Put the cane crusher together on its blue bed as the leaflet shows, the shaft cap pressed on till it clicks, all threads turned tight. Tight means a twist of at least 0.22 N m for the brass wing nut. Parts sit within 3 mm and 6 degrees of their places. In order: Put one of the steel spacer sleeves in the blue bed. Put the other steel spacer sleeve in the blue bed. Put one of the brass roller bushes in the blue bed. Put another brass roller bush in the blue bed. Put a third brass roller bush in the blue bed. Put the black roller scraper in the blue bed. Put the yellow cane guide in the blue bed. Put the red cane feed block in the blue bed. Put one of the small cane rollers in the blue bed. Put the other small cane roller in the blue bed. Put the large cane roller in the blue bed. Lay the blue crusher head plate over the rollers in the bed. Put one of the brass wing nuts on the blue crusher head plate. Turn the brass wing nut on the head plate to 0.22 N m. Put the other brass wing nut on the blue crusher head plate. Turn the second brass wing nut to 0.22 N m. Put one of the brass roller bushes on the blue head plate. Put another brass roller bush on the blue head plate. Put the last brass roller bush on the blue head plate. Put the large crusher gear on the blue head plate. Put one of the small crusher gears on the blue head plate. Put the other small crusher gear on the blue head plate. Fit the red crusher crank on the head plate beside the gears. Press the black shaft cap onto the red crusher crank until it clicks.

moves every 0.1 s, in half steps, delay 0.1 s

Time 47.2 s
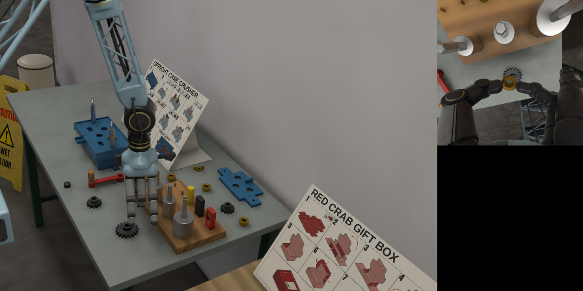C532 R459718518500600500528500404024t500474658i530605672m500521661r470597675e422542502

R464450585500462500500t500510495i500498501r500499501
R463454584500462500500i500496502
R464460585500462500500
R464462585500462500500i500496502
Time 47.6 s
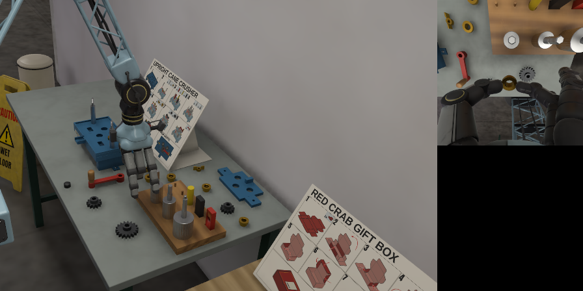C532 R452708535500600500553500415024t500474658i530603673m500521661r470596676e406537505

R464464585500462500500i500496502r500499500
R465466584500462500500
R465468584500462500500
R464472585500462500500i500497501
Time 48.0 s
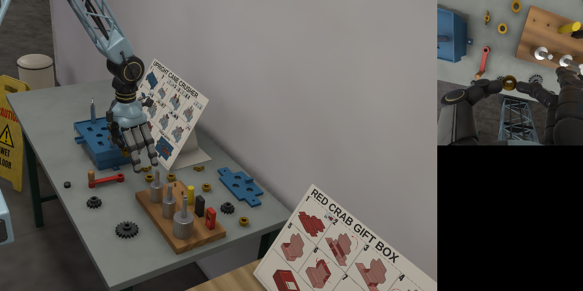C532 R445701553500600500574500432024t500474658i530599675m500521661r470594676e397536507

R464474585500462500500
R464478585500462500500
R465478584502462501500i500498501
R463482583502462501500
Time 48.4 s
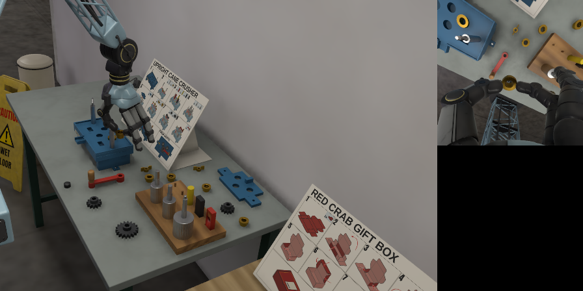C532 R437696570501600499589499455024t500474658i530596676m500521661r470594676e392537510

R463486583502462501500
R464490585500462500500
R464492585500462500500
R465496584500462500500
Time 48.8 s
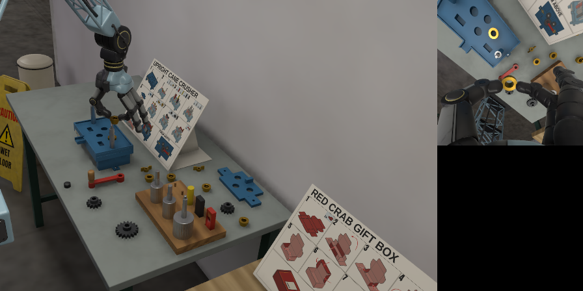C532 R430693588500600499598499481024t500474658i530595676m500521661r470594676e390541515

R463502583502462501500
R465508584502462501500
R464516585502464501500
R464526585503464499500
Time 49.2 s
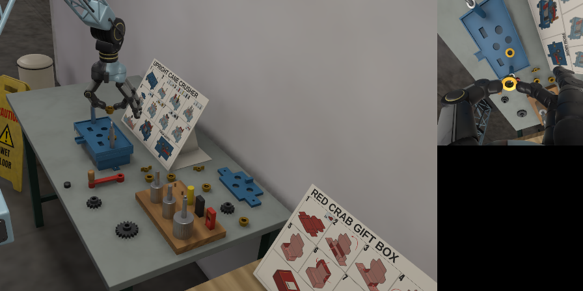C532 R422694605500600499600500508024t500474658i530595676m500521661r470594676e389548522

R463540583503462499500
R465552579500462500500
R470572570500468500500
R476586560502474501500
